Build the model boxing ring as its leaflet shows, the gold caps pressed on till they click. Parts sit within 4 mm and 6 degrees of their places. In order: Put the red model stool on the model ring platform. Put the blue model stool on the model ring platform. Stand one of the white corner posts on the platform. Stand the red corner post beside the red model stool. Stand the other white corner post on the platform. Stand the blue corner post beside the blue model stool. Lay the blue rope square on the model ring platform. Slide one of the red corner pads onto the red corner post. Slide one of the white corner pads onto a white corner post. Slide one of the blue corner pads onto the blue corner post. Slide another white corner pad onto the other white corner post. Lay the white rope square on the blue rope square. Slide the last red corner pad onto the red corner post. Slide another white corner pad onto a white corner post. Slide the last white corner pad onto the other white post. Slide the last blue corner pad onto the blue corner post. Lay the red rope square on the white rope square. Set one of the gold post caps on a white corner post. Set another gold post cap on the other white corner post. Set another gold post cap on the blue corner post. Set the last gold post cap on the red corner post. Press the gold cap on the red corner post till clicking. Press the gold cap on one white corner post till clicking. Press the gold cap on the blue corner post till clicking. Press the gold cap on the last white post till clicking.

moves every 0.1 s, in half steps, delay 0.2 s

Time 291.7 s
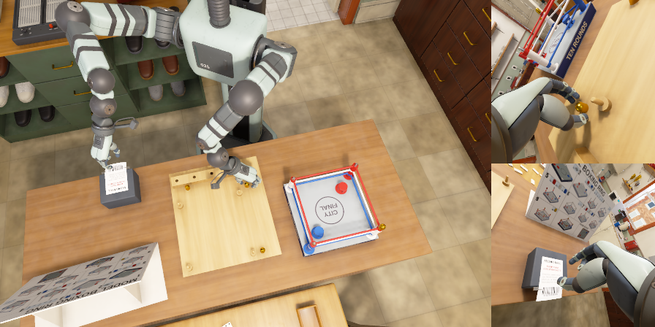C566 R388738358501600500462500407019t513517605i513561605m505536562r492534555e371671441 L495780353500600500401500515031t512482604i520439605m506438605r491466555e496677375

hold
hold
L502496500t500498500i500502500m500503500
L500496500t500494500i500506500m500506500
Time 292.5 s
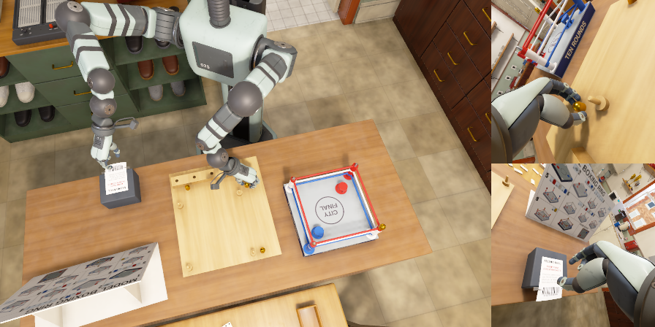C566 R388738358501600500462500407019t513517605i513561605m505536562r492534555e371671441 L495781353500600500401500515016t512475604i520447605m506447605r491466555e495677375

Lt501500499i499501499m500500499
Lt501496498i499503499m499503499r500500498
Lt501490496i499504498m499504498
Lr500500497
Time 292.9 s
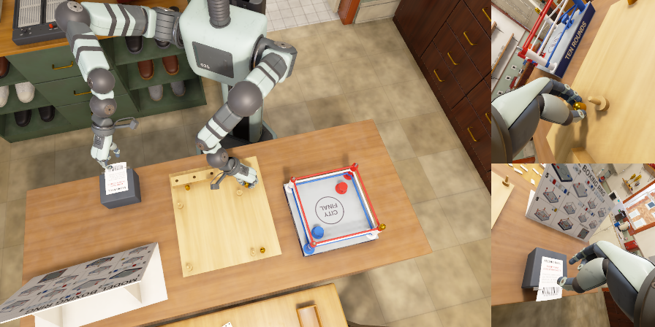C566 R388738358501600500462500407019t513517605i513561605m505536562r492534555e371671441 L495780353500600500401500515013t512475605i520449605m506449605r491466555e495677375

Lt501490497i499505498m500504498
L502496502t501492498i499506499r500500498
L502486502r500500498
L506472501t500492498r500500498
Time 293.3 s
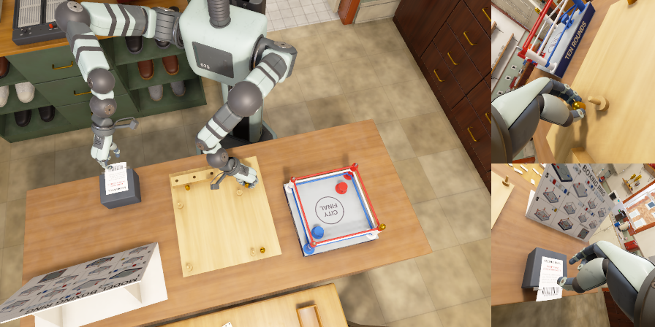C566 R388738358501600500462500407019t513517605i513561605m505536562r492534555e371671441 L495781353500600500401500515011t513473603i520449605m505450605r491466552e495677375

L520448500500504500500
L536428497500508500500i499505498m500504499r500499498
L550412497500510500500
L560404495500514500500
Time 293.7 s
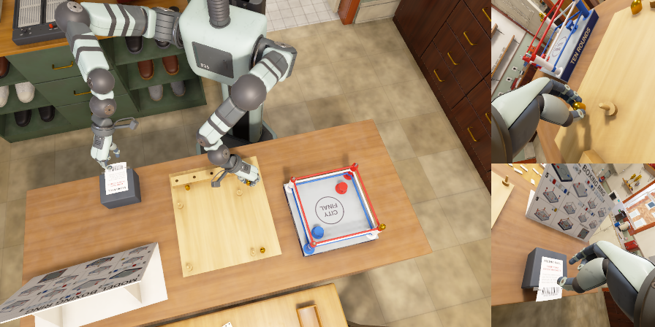C566 R387738358501600500462500407019t513517605i513561605m505536562r492534555e371671441 L497773353500600500401500517011t512473604i520450605m505450604r491466550e498672377

L564400494500516500500t501491497r500499498e573430543
L564402494500518500500e574438549
L560410495500518500500e569448552
L558422493500518498500
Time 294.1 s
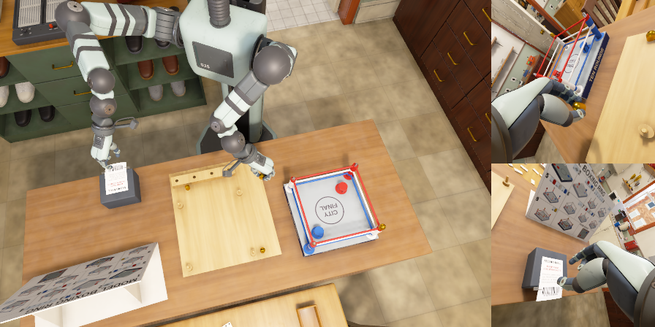C566 R388738358501600500462500407019t513517605i513561605m505536562r492534555e371671441 L509753351500600500404500527011t512473604i520450605m505450605r491465548e512657385

L564446492500520498500
L570472493500520498500
L568504493500518500500
L562526494500514500500
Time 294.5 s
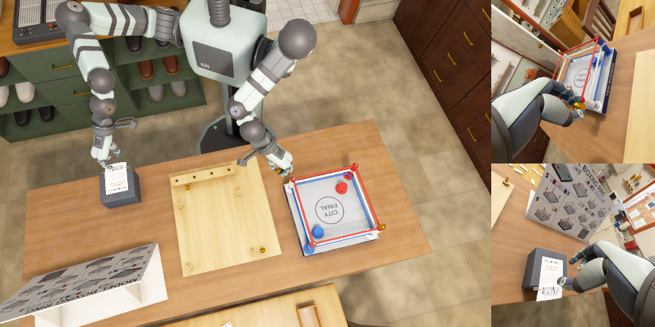C566 R388738358501600500462500407019t513517605i513561605m505536562r492534555e371671441 L522739350500600499408500540011t512473604i520450605m505450605r491464547e526647396

L544534496500508500500
L526528499498504500500
L510514500
hold
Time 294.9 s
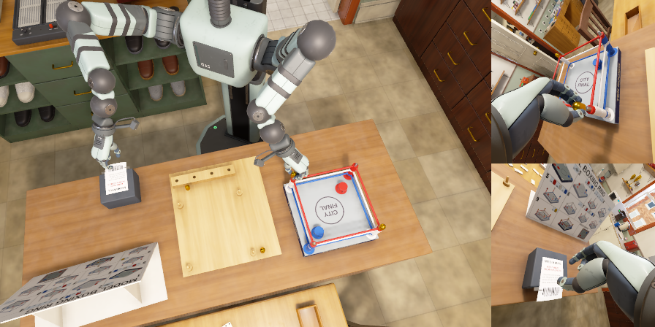C566 R388738358500600500462500407019t513517605i513561605m505536562r492534555e371671441 L534744348500600500412500548011t512473604i520450605m505450605r491464547e537648397

hold
hold
hold
hold
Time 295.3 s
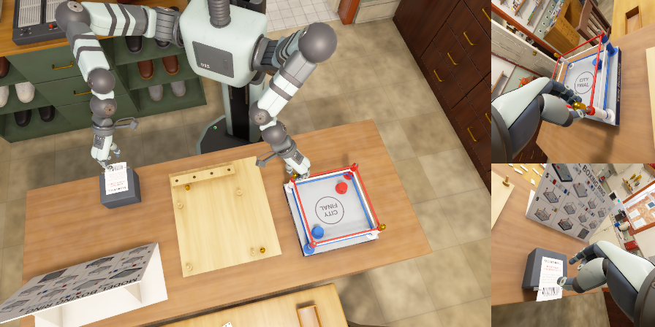C566 R388738358500600500462500407019t513517605i513561605m505536562r492534555e371671441 L534745348500600499412500548011t512473604i520450605m505450605r491464547e538649396

hold
L499500504
hold
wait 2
L500500502497500496500
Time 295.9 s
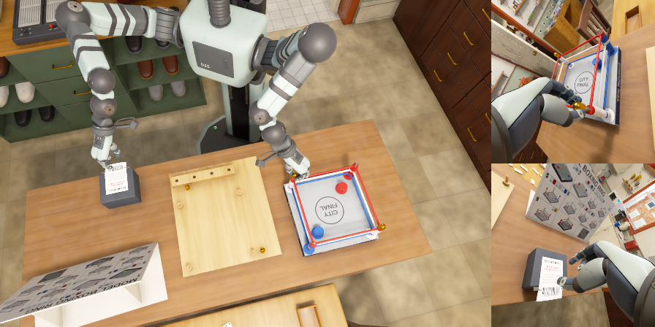C566 R388738358500600500462500407019t513517605i513561605m505536562r492534555e371671441 L534745348500600499412500548011t512473604i520450605m505450605r491464547e538649396

L500502500497500494500
L500506500497500493500
L502510500495500495500
L502512502
L502514502498500498500
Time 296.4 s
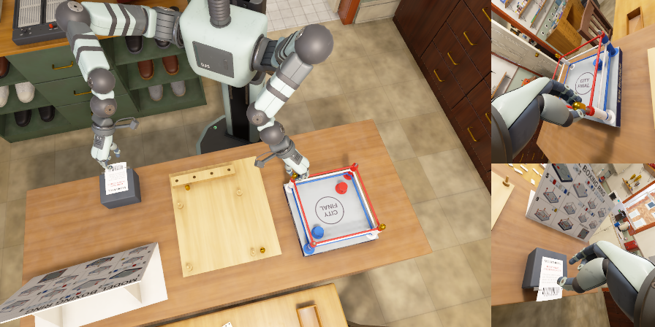C566 R388738358500600500462500407019t513517605i513561605m505536562r492534555e371671441 L534746348503600497412504548011t512473604i520450605m505450605r491464547e535650394

L501518504
L501518504
L500512502
Lt500491498
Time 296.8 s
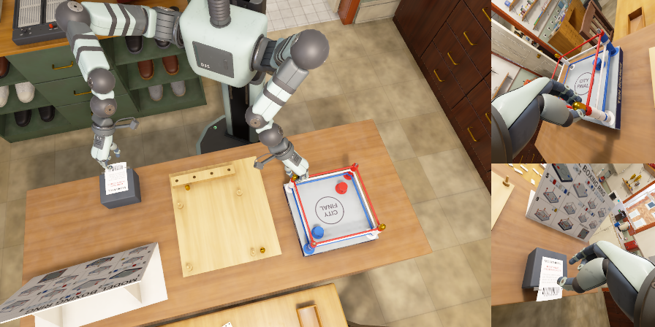C566 R388738358500600500462500407019t513517605i513561605m505536562r492534555e371671441 L535749348505600495412507548011t512473604i520450605m505450605r491464547e533651392

hold
hold
Lt500493498i500503499m500503499
L500504502t500498500i500501500m500501500
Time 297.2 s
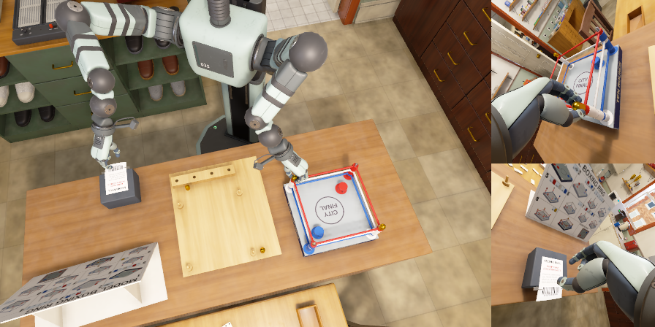C566 R388738358501600500462500407019t513517605i513561605m505536562r492534555e371671441 L535750348505600495413507548010t512473604i520450605m505450605r491464547e533652391

Lt500501500i500499500m500499500
hold
Lt500501500i500499500m500499500
L502498502i500499500m500499500
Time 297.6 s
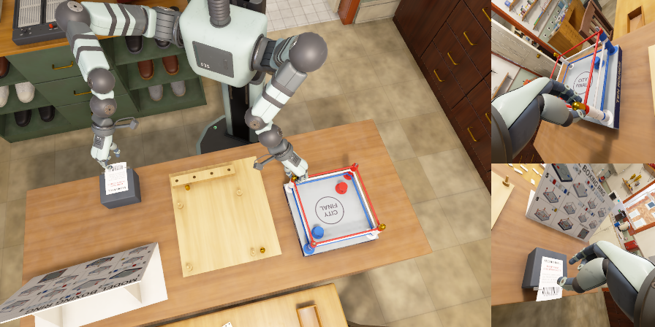C566 R388738358501600500462500407019t513517605i513561605m505536562r492534555e371671441 L534751348505600495413507548012t511474604i520450605m505450605r491464547e533652390

Lt501503500i500496500m500497500
L500494502t501506500i500493500m500491500r500501502
L500486502t501507500m500493500r500501504
L500476502t501504500i500495500r500501504
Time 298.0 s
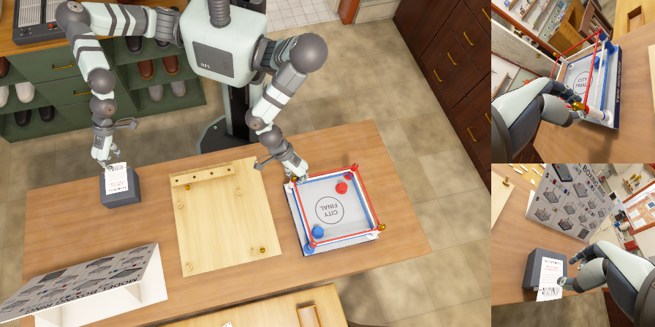C566 R388738358500600500462500407019t513517605i513561605m505536562r492534555e371671441 L535751348505600496413507548017t512476604i520447605m505447605r491464547e533652391

L498464502t500501500r500501505
L494454501500502500500t500499500r500501504e511484526
L490460500500504500500r500501504
L489474498500504500500
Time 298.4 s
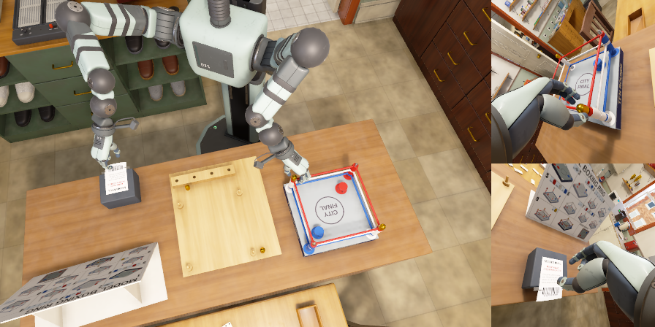C566 R388738358500600500462500407019t513517605i513561605m505536562r492534555e371671441 L535746348505600495412506548028t512481604i520441605m505441605r491466552e534650394

L491486498
L496496499500502500500
hold
L503500504
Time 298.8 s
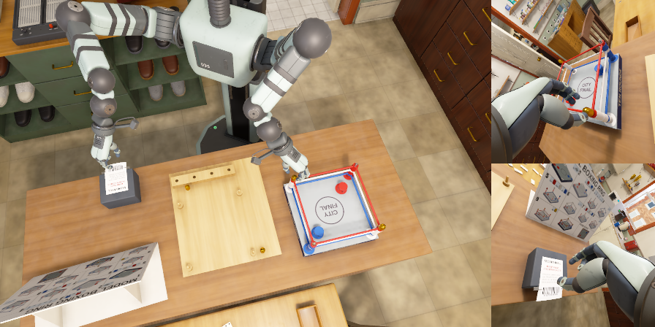C566 R388738358500600500462500407019t513517605i513561605m505536562r492534555e371671441 L532740347505600495414506550027t512480604i520441605m505441605r491467555e535648397

hold
Lt500503501i500496501m500503498
Lt500512502i498486502m499514489
Lt500523501i497478501m499522473
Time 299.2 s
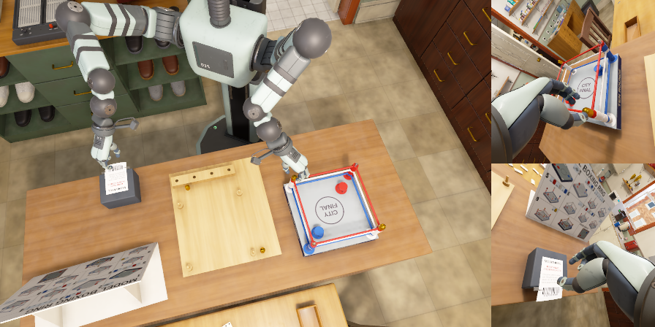C566 R388738358500600500462500407019t513517605i513561605m505536562r492534555e371671441 L532741347505600495414506551027t512480604i520441605m505441605r491467555e535648397

Lt500526498i493475498m500518467
Lt500520497i495483497m501509473
Li496491497m501502482
hold
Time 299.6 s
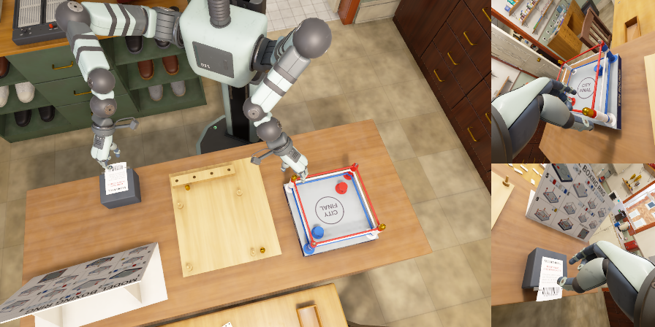C566 R388738358500600500462500407019t513517605i513561605m505536562r492534555e371671441 L532741347505600495414506551047t512500606i517420607m504462581r491467555e535648397

hold
Lm500500498
L498496502t500499500i499502500
L494490499500502500500t500495501i499505500
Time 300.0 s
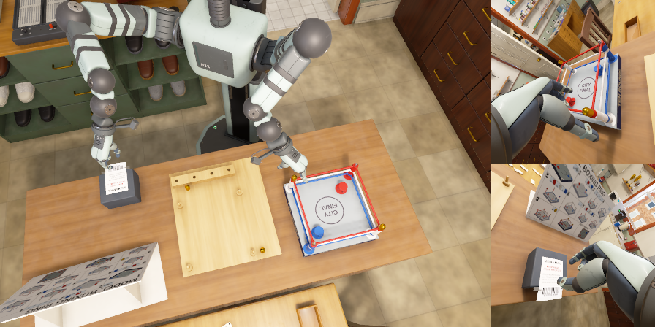C566 R388738358500600500462500407019t513517605i513561605m505536562r492534555e371671441 L532741347505600495414506551059t512510603i513414605m505464563r491467555e535648397

L485480495498506500500t500492501i500508500
L470470489498514502500t500490501i500508499
L455466486498522502500t500489501
L444478486498530502500t500489500i500506499
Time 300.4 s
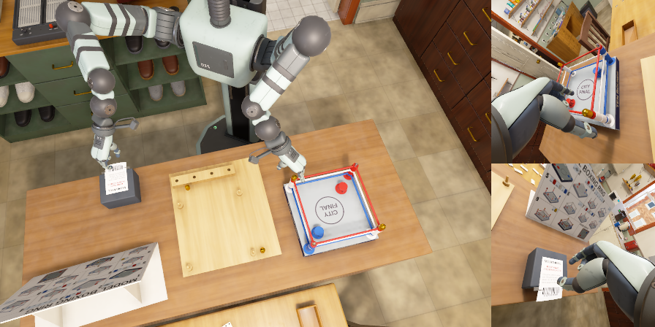C566 R388738358500600500462500407019t513517605i513561605m505536562r492534555e371671441 L530738346504600495416506553049t512505604i512422607m505463563r491467555e534647398

L440494485496534503500t500488500i500507500
L441512487497536505500t500490500i500510500
L445522488497538505500t500490500i500511500
L449524491497538505500t500491500i500505500
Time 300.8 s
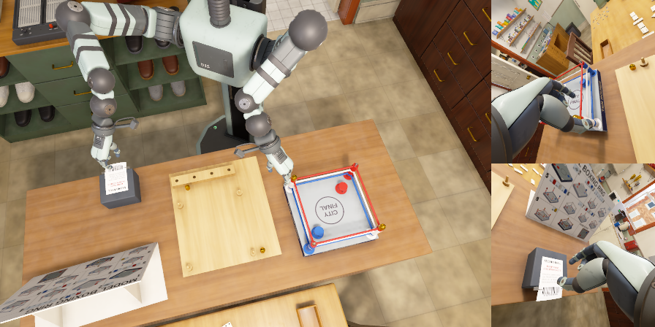C566 R388738358501600500462500407019t513517605i513561605m505536562r492534555e371671441 L517735342500600492431506573030t512490605i512432605m505463563r491467555e532645400

L452522493499538506500t500492500i500505500
L452520495499538506500t500501500
L455522496499538506500t501497499i501509499m500500499r500500499
L457520498499538504500t500499500i500502500m500499500r500499500
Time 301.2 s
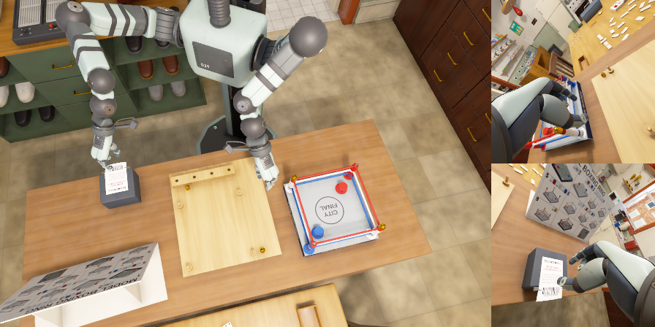C566 R388738358501600500462500407019t513517605i513561605m505536562r492534555e371671441 L507740340495600492451505587018t512482605i513439605m505464562r491467555e533647398

L459520498499538504500t500496500i500502500m500499500
L459520498499538506500t500492499i500504499m500500499r500500499
L459520500499538506500t500499500i500499500m500501500r500501500
L461518499499538506500e530528474
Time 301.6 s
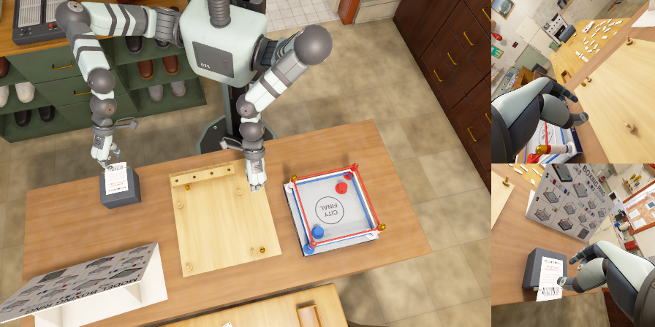C566 R388738358501600500462500407019t513517605i513561605m505536562r492534555e371671441 L496745339489599494480504598014t513479604i513443605m505463562r491466555e537651393

L460518502501538506500m500500501r500500501e530530474
L460518502501538504500e526532475
L460518504501538504500
L460518504501536506500
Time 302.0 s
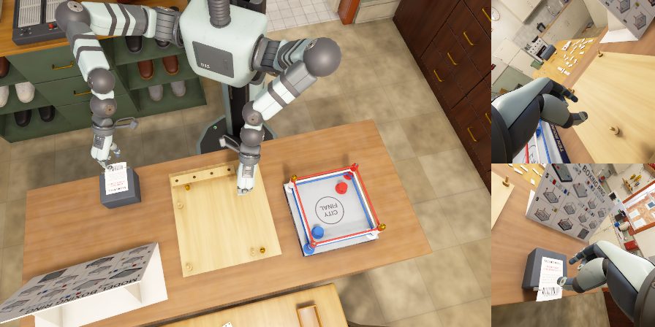C566 R388738358500600500462500407019t513517605i513561605m505536562r492534555e371671441 L488749338485599498508503600014t513479604i513442605m505464562r491466556e543656388

L460518504503536506500
L460520505503538504500
L460518505501538504500
L458518506501538504500
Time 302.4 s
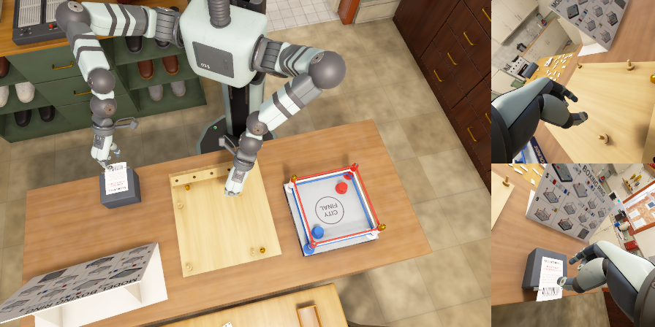C566 R388738358500600500462500407019t513517605i513561605m505536562r492534555e371671441 L480753339482598503531502595015t513480605i513442605m505463562r491466556e546661385

L457520508503538504500
L455520511505538503500
L455520511505538503500
L455520511503538504500
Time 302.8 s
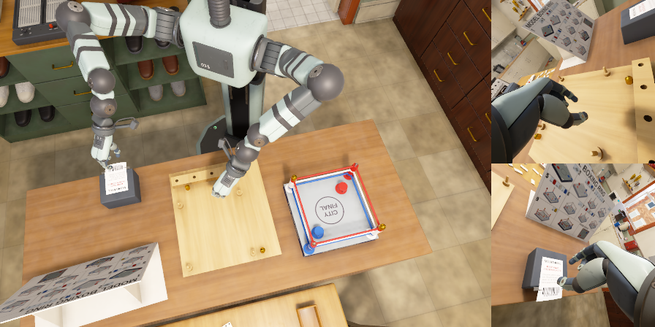C566 R388738358500600500462500407019t513517605i513561605m505536562r492534555e371671441 L471757340482598510556502583015t513480605i513442605m505463562r491466556e545667380

L454522513503538504500
L450522516505538503500
L446524516505538503500
L443526519504538501500
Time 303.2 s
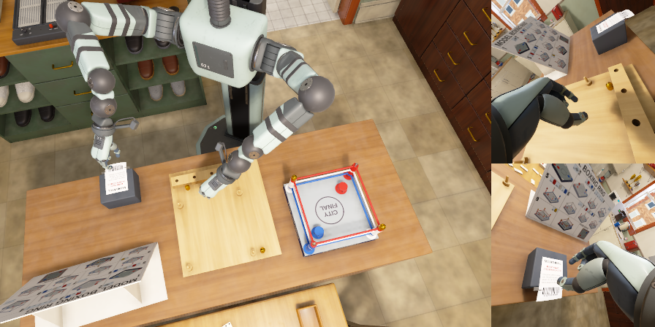C566 R388738358500600500462500407019t513517605i513561605m505536562r492534555e371671441 L461762342484597518576501564015t513480605i513442605m505463562r491466556e540672375

L441528521504536501500
L440526526504534501500
L444526525502530502500
L455520523502522502500
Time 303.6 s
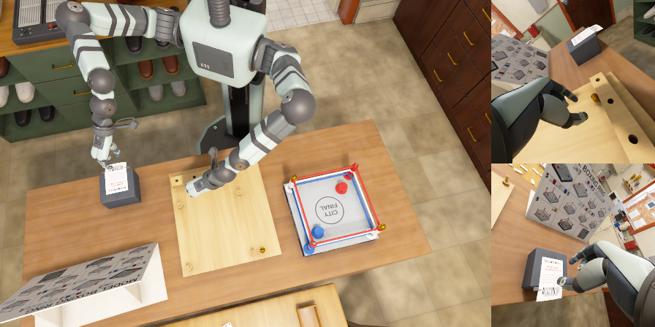C566 R388738358500600500462500407019t513517605i513561605m505536562r492534555e371671441 L447768347489596526592500539015t513480605i513442605m505463562r491466556e526679369

L470512516502512502500
L487506509
L497500505500502500500
hold
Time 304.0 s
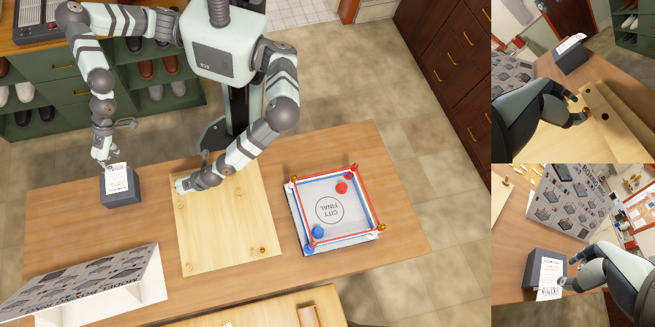C566 R388738358501600500462500407019t513517605i513561605m505536562r492534555e371671441 L441771350492596528596500528015t513480605i513442605m505463562r491466556e520682367

L502498502
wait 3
L504498499
hold
hold
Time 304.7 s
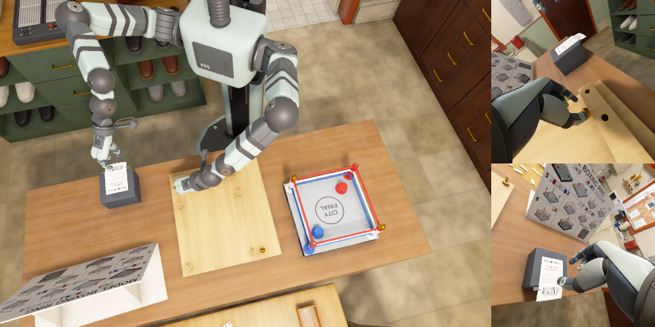C566 R388738358501600500462500407019t513517605i513561605m505536562r492534555e371671441 L440772350492596528596500528015t513480605i513442605m505463562r491466556e519682367

hold
L496510503
L494522503
L496524503
L500518502
